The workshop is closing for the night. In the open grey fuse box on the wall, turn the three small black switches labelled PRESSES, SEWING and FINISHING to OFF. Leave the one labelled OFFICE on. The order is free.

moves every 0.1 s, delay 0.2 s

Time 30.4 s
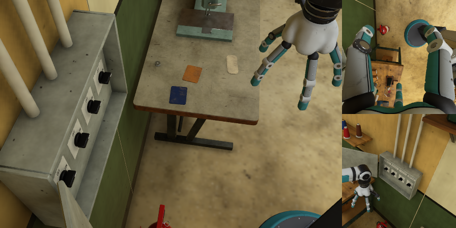C554 R565633375500600500558500419158t500410647i585472647m553573647r447573647l415472647e655564329

hold
R497501499500502502500t500504500i496501500m498497500r502497500l504501500
R491504497501505504500t500507500i493502500m496494500r504494500l507502500
R484508495502509507500t500510500i491503500m494492500r506492500l509503500
R478511494502513510500t500510500i490503500m494492500r506492500l510503500
R473513492501517512500t500509500i490503500m494492500r506492500l510503500
R468515490500519514500t500506500i490504500m494491500r506491500l510504500
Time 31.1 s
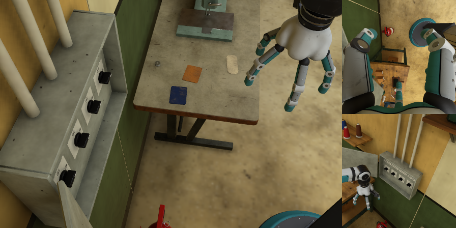C554 R558637374490599503547507412143t500421647i576475647m547564647r453564647l425475647e656564329

R467516490499520515500t500505500i490504500m494491500r506491500l510504500
R467516489498521516500t500505500i490504500m494491500r506491500l510504500
R467516489496521516500t500507500i490503500m493491500r507491500l510503500
R468515488494520516500t500507500i489503500m493491500r507491500l511503500
R469515488493519515500t500508500i489503500m493491500r507491500l511503500
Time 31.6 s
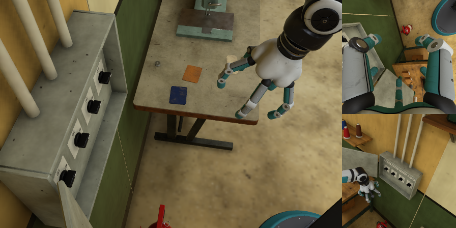C554 R539646368466593508507511401115t500431647i561481647m538551647r462551647l439481647e654564329

R469515488492519515500t500508500i489503500m493491500r507491500l511503500
R469514488491519515500t500509500i489504500m493491500r507491500l511504500
R470514487490518516500t500509500i489504500m493490500r507491500l511504500
R471514487489518516500t500509500i489504500m493490500r507490500l511504500
R472513487487517515500t500510500i489504500m493490500r507490500l511504500
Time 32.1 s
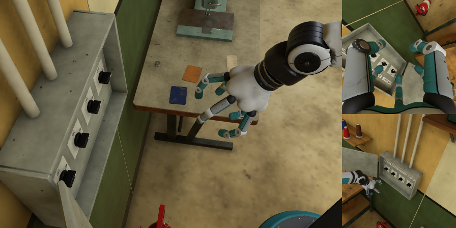C554 R521654361444582511470492405085t500444647i545485647m528538647r472538647l455485647e648564330

R472513487486516515500t500510500i494502500m497495500r503495500l506502500
R473513487486516514500t500511500i495501500m497496500r503496500l505502500
R474513486486516514500t500511500
R474512486485515515500t500503499i494502498m496495498r504495498l506502498
R476512486484514515500t500510496i485505494m491488494r509487494l515504494
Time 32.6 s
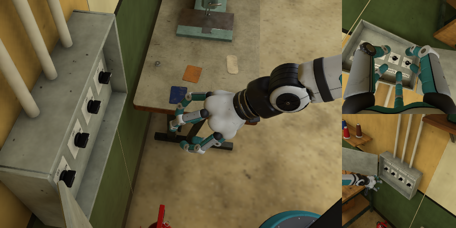C554 R505661354427567512449458425059t500459647i534489647m521529647r479529647l466489647e637567330

R477511486484513514500t500503500i500501500m500501500r500500499l500499500
R477511485484512515500t500505499i497501499m498497499r502497499l503501499
R478511485483511515500t500499502i508497503m505506503r495507503l492498503
R479511486482510515500
R479510486482510515500
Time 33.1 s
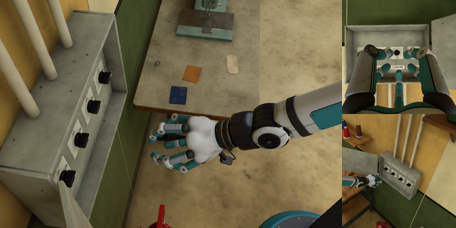C554 R491667346414550513450425457047t500466646i529491645m518524645r482524645l471491645e624572330

R480511486482509515500
R481511486481508516500
R482511487481507516500
R483510486481506516500
R484509487481505516500
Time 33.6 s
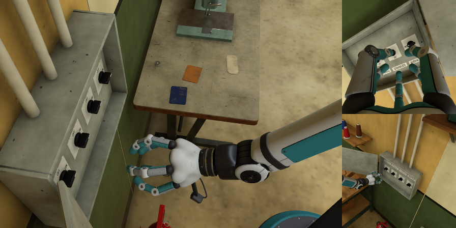C554 R479673338405528515471404496054t500465647i533489647m521528647r479528647l467489647e608581327

R485509487482504516500
R487509489484503515500
R489507491486502513500
R492504492489501510500
R496503495492501507500
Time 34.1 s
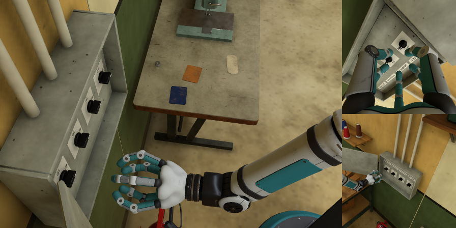C554 R470678331401506516499404529054t500465647i533489647m521528647r479528647l467489647e595593323

R499502497495500505500
hold
hold
hold
hold
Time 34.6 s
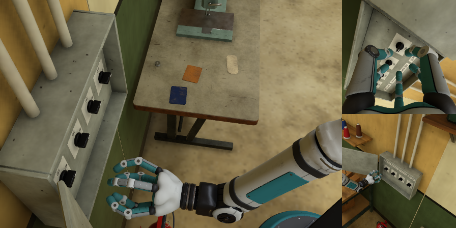C554 R468679329401500516506407537054t500465647i533489647m521528647r479528647l467489647e591597322

R501499500
hold
R502498500
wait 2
R501498501
hold
R499499501t500502500i498501500m499499500r501499500l502500500
R490499502t500504499i495502499m497496499r503496499l505501499
R478499503t500502500i499501500m499499500r501499500l501500500
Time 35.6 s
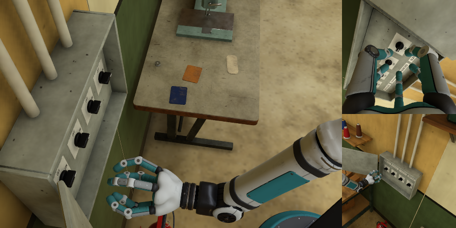C554 R468678329401500516506407537054t500465647i533489647m521528647r479528647l467489647e592597323

R467499505
R462499506t500499500
R465499506
R471498506t500502500i498500500m499499500r501499500l502501500
R480498504t500505500i495501500m497496500r503496500l505502500
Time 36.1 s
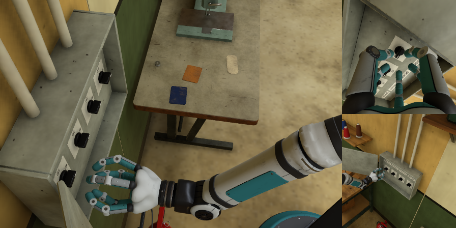C554 R452679331401500516506407537050t500467647i532490647m519526647r480527646l468490647e585607324

R488498502
R493499501t500505500i495502500m497496500r503496500l505502500
R496498501t500505500i495502500m497496500r503496500l505502500
Rt500505500i495502500m497496500r503496500l505501500
Rt500505500i500500499m497496500r503496500l505501500
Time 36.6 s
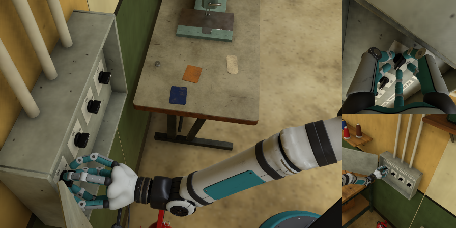C554 R442679333401500516506407537040t500473647i527491647m516522647r483523647l473492647e582612325

R501499501500501500500t500505500i500500499m497496500r503496500l505502500
R501499501t500505500m497496500r500499500l505502500
Rt500505500m497496500l505502500
Rt500505500i499500500m497495500l506502500
Rt500505500m497495500l506502500
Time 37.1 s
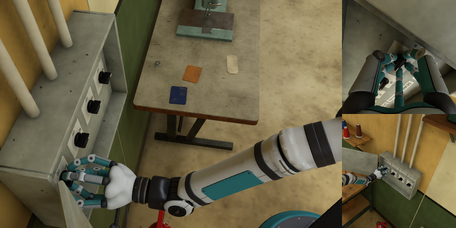C554 R442679333401500517506407537027t500480647i527491647m512517647r486520647l480494647e582612324

Rt500505500m496495500l506502500
Rt500505500m496495500l502500500
Rt500505500m496495500l501500499
Rt500505500m499499499l500500499
Rt500501499i498501499m498497498r501498499l504502498
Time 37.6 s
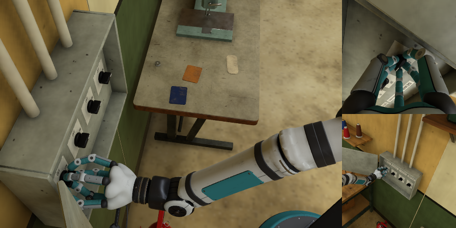C554 R442679333401500517506407537018t500488647i527491647m508511648r486520647l485495648e582612324

Rt500509494i486505493m491487490r508488493l516506491
R501499500506500499500t500516488i475508486m484477481r515479485l526509482
R501499500517500497500t500522484i469510480m480472473r519473479l531511475
R502499501530500495500t500519487i473508484m483474477r510480487l527511479
R503499501542500492500t500520485i471507482m484471475l529514476
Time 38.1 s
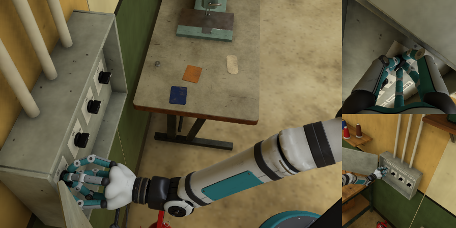C554 R442679333401500517505405530009t500491645i524493645m505510646r493515643l489494646e582612324

R503499501550500491500i471503483m486471476l528516477
R503499502552500491500i471497484m489469476r510486490l527519477
R503498502552500491500t500520486i471493483m491468475r513487489l526522476
R503498502552500491500i470494483m491467475l526522476
R503498501550500491500i470495483l526522476
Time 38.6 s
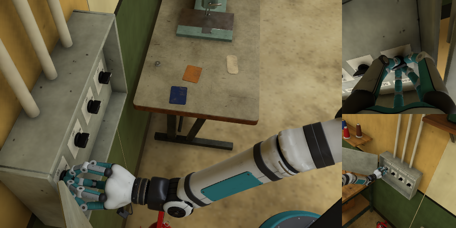C554 R442679333401500517491415448008t500492645i523500645m501512646r490512643l489492646e582612324

R503498501544500492500t500520485i470497482m490468475r510485489l526522476
R502498500535500494500
R502499500526500496500t500521485i471501482m489468474r507483490
R502499500516500497500
R502499500508500498500m490467474r507484491l526522476
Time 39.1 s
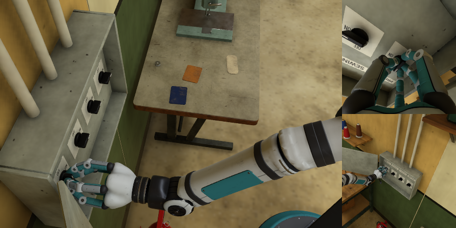C554 R442679333401500517484479404007t500491645i522494645m504510646r493514643l489494646e582612324

Rt500521484i470498481l525523475
R502499500501500500500i469498481m492466474r507485491l525524475
hold
R503499500t500511493i484501492m494481488r504492496l516511489
R504499499t500500501i500501500m499500500r500499500l501500500
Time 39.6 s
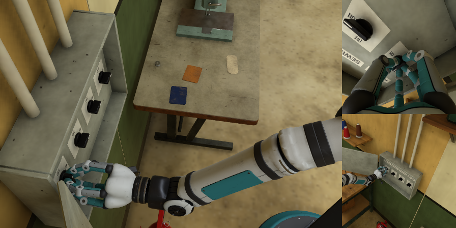C554 R442679333401500517484489402007t500491645i523496645m503511646r492513643l489493646e582612324

R505499499t500499500i501500500m500501500r500501500l499500500
R506498499i500499500m501500500
R509498499t500500499i500499500m501500499r500500499l500501499
R512498498t500500499i501499500r500500499l500501499
R514498498497500501500t500496500i504498500m502503499r497503500l496500499
R516498498491500502500t500488501i508496501m509509499r493508502l490500499
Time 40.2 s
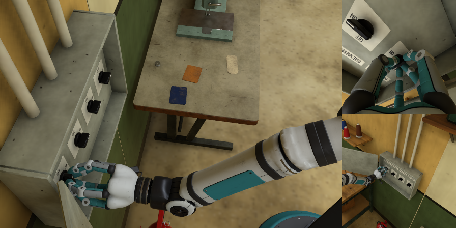C554 R444679333401500517483490402013t500489646i524495646m505513647r491515644l486491647e583610324

R517499503482500503500t500484501i511494501m511510500r490512503l488499500
R517498510471500505500t500484500i513494500m511511500r490513502l487498500
R514498518462500507500t500488500i511495500m508508500r492511501l489498500
R511498526457500508500i506497500m505505500r495506500
R508499531455500508500
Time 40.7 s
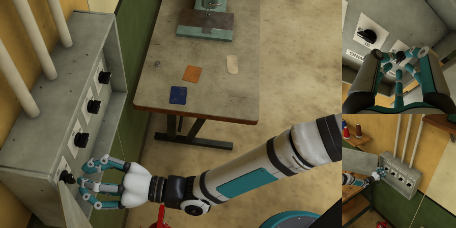C554 R453679336401500516486448416047t500470646i538489646m517525646r480528646l472490646e586605326

R506500532455500508500i499500500r500499500
R503499532455500508500i498500500
R499499528454500508500i497501500r502498500
R496499523454500508500i497501500r502498500
R492499515461500507500i497501500r502497500
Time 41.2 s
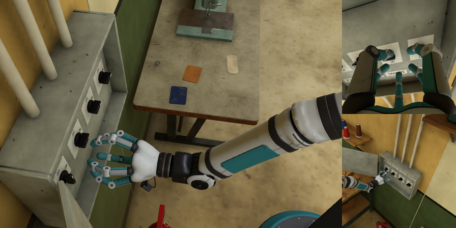C554 R455679353401500516497401486053t500467646i539488646m519527646r478530646l468490646e587605335

R488498509470500506500t500501500i499500500m500499500r500500501
R489498504480500504500t500504500i497501500m498497500r501498500l504501500
R491498502489500502500i496501500r502497500
R493498502t500504500m497497500r503496500
R496499501499500500500t500504500i496501500m497497500l504501500
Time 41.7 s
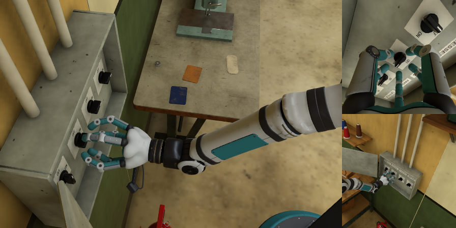C554 R449679358401500516506406535049t500469646i536489646m519525646r480528646l469490646e584609337

R499499500t500504500i496501500m497497500r503497500
Rt500504500i496501500m498496500r503496500l504501500
Rt500504500i496501500m498496500l504501500
Rt500504500i496501500m498496500r502496500l504502500
Rt500504500i496501500m497496500r503496500l504502500
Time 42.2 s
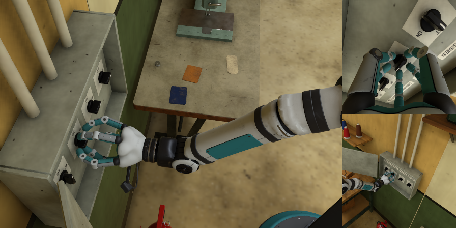C554 R446679359401500516506407537036t500475646i530490646m515521646r484523646l475491646e584610337

Rt500504500i496502500m497496500r503496500l504502500
R502498500t500504500i496502500m497496500r500501500l504501500
R502498499t500504500i501500500m497496500r499501499l504501500
Rt500504500m497496500l504501500
R502498500t500504500m497496500l504501500
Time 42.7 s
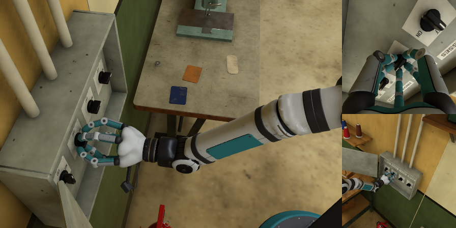C554 R447679359401500516506407537026t500481646i526491647m511515647r485521647l480494646e584610337

Rt500505500m497496500l504501500
Rt500505500m497496500l505501500
Rt500505500m497496500l505502500
Rt500505500m499500499l500501500
Rt500503499i496501499m496495497r502497499l505502498
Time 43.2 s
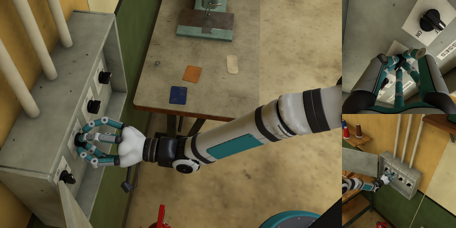C554 R447679359401500516506407537019t500488647i528491647m508511647r485521646l485495647e584610337

Rt500511493i484505493m489484488r509487493l517506489
Rt500518487i473509485m482475479r516478485l527509480
R502498500501500500500t500521484i471510482m480472474r517476482l530511476
R503498501510500498500m482472474r509481487l528511478
R503498501522500496500m483472474r503483491l527511478
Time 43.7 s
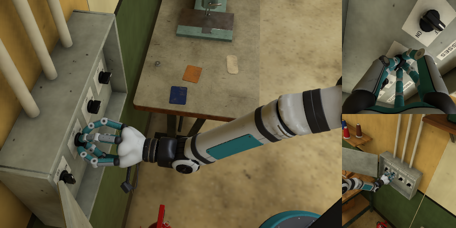C554 R446679358401500516506407537009t500491646i523492645m506510647r493516642l489495645e584610337

R503498501536501494500m484472475
R503498501546501493500i473505483m486471475r504485491l526513478
R504498501551500491500i473500484m488470476l526516478
R504498502553500491500i472495484m491468475r510488491l525520477
R504498502553500491500i472494484m492468475r510489491l525521477
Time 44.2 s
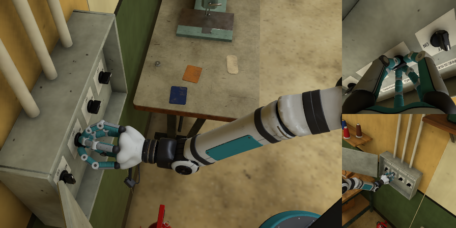C554 R446679358401500517496403478008t500492645i523501644m501512646r489511642l490491645e584610337

R504497501552500491500
R503497501547500492500i472497483m491468475l525521477
R503498500541500493500m491468475r507487492
R503498500532500494500
R503498500523500496500i473504483r503485492l525518477
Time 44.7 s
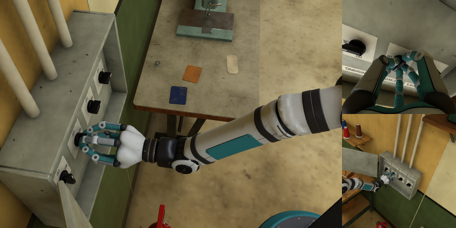C554 R446679359401500517485461409008t500491645i522493645m504510646r493514642l489494645e584610337

R503498500513500498500t500521485i472502483m491467474r503486493l525520477
Ri471500483r504487493l524522477
R503498499502500500500
Rt500521484i471498482l524523476
Rt500517488i475500486m493471479r504490495l522518481
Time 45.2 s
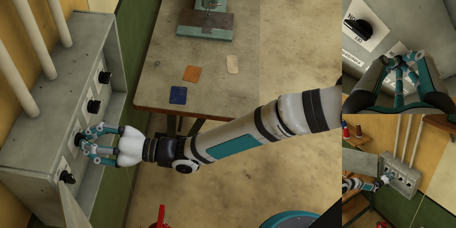C554 R446679359401500517483488402008t500491645i523496645m503511646r491513642l489493646e584610337

R504498499t500507496i490500496m496489494r501496498l509507494
R505498499t500499500i500500501m501500500r500501500l500500501
R506498499i501500500m501500500l499500500
R508498499t500500499i500499499m501500499r500500499
R511498498t500500499i500499499m500500499r500500499l500501499
R513498497500500500500t500498499i501499499m501501499r498502500l499501499
R515498498495500501500t500492500i506497500m505505499r495506502l493500499
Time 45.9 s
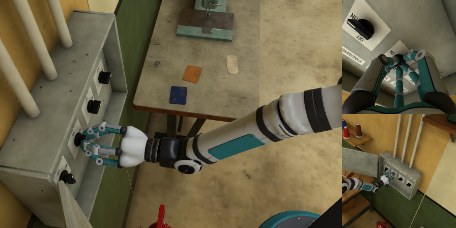C554 R449679358401500517483489402013t500489646i525495645m505513647r491515642l486491647e585609337

R517499500488500502500t500486501i510495501m510509500r491511503l489499500
R517500506477500504500t500484501i513494501m511511500r489513503l487498500
R515498513467500506500t500485501i513494501m511511501r489514502l487498501
R513499521461500507500i508496501r493509502
R510499527457500508500
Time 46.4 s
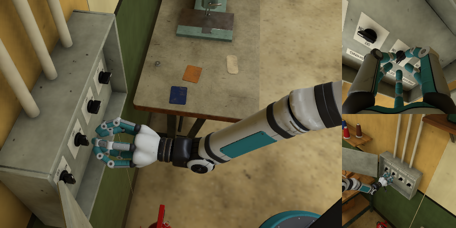C554 R457678361401500517485456411044t500472646i537489646m516523646r480528646l474491646e588604339

R508499531455500508500i500499500r500501500
R505498532454500508500i498500500r501499500
R502498530454500508500r501498500
R498499525454500509500i497501500r501498500
R494499520456500508500i497501500r502497500
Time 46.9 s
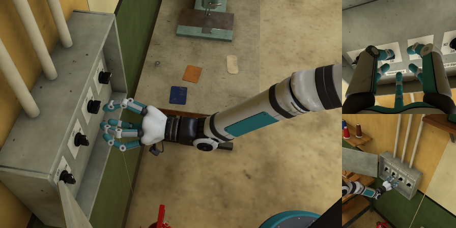C554 R459678379401500517497401484054t500467647i539487646m520527647r477531646l469490647e589604347

R490498512464500506500i497501500
R489498507474500505500t500503500m498497500l503501500
R490499503484500503500t500505500i496501500m497496500r502497500l505502500
R492498502492500502500t500505500i496501500m497496500r503496500
R494498500t500505500i496501500m497495500l505502500
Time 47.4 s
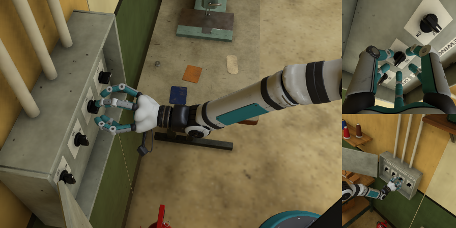C554 R453679384401500517506406535049t500469647i536488646m518526647r479528646l471490647e587610350

R496498500t500505500i496501500m497495500r503496500l505502500
Rt500505500i496502500m497495500r503496500l505501500
Rt500505500i496502500m497495500r503496500l506501500
Rt500505500i496502500m497495500r503496500l506502500
Rt500505500i496501500m496495500r503496500l506502500
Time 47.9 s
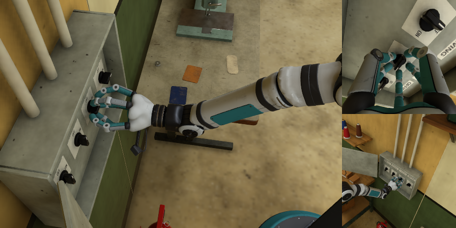C554 R451679384401500517506407537034t500477647i530491646m514519647r484523647l478493647e586611350

Rt500505500i495501500m496495499r503496500l506502499
Rt500505500i495501500m496495499r503496500l506502499
Rt500505500i500499500m496495500r500499500l506502500
Rt500505500i501500500r499500500l500501500
Rt500505500m497496500r499500499l499500499
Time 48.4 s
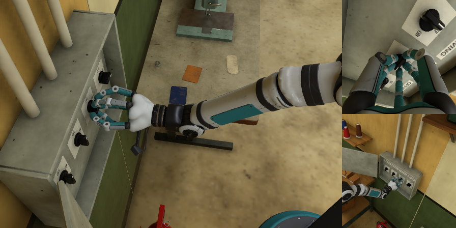C554 R451678384401500517506407537020t500484647i526492647m509512647r487519647l485495647e586611350

Rt500505500m499499500
Rt500505500
Rt500507495i489504495m493490493r507490495l511504494
Rt500515489i477507488m485480483r514480487l522508486
R502498500501500500500t500519486i472509484m482475478r517476483l526509482
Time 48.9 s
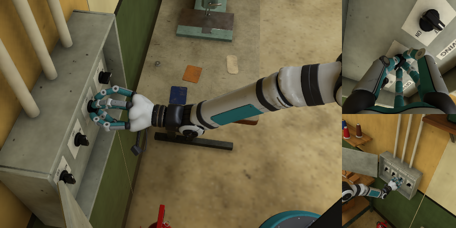C554 R451679384401500517506407537015t500490647i526492647m507511647r487520646l485495646e586611350

R503499501510500498500t500520486i472509483m482474476r512478485l525511482
R503499501522500496500t500521485i472509482m483472474r507480487l525511480
R503499501535500494500m484473475r506481488l525512480
R503499501546500492500i472505483m486472476l525514480
R503499502552501491500i472501483m488471476r510484489l524517480
